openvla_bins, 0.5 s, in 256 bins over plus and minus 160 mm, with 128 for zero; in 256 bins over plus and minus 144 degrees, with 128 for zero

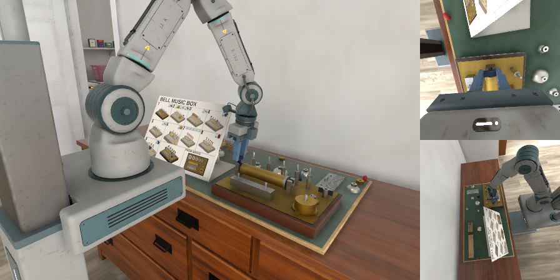R 102 53 912, -11 91 40, 67 -23 70, 29. Base. Camera 462, 0 -95 -31

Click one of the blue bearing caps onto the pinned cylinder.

130 132 129 128 128 128 3 128 128 128
